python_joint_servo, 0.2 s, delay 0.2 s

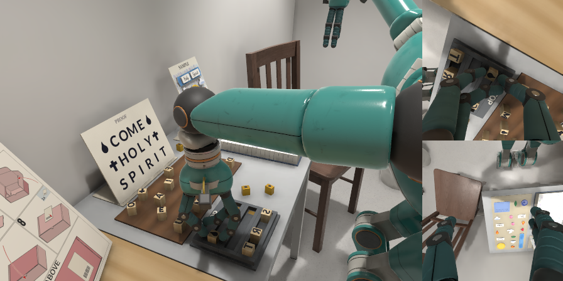R joints 154 90 -77 127 134 -104 -14, 328 -216 1043, 0 0 -100, 0 100 0, 126, tips 0 -75 146, 12 74 147, -12 74 147. L joints 141 115 -118 109 -81 84 44, 404 486 816, -7 2 -100, 90 44 -6, 5, tips 0 17 145, 12 -20 148, -12 11 130. Torso joints 329. Base. Camera 195 842 1223, 43 -77 -47, -88 -47 -4
right.servo_j([2.694, 1.576, -1.340, 2.212, 2.332, -1.818, -0.252])
right.gripper.move(0.126)
right.move_thumb(0.000, -0.075, 0.146)
right.move_index(0.012, 0.074, 0.147)
right.move_middle(-0.012, 0.074, 0.147)
left.servo_j([2.458, 2.011, -2.057, 1.902, -1.407, 1.461, 0.775])
left.gripper.move(0.005)
left.move_thumb(0.000, 0.017, 0.145)
left.move_index(0.012, -0.020, 0.148)
left.move_middle(-0.012, 0.011, 0.130)
torso.move(0.329)
base.move(0.000, 0.000, 0.000)

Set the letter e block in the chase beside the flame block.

left.servo_j([2.463, 2.014, -2.044, 1.901, -1.404, 1.478, 0.775])
left.move_thumb(0.000, 0.018, 0.145)
left.move_index(0.012, -0.020, 0.147)
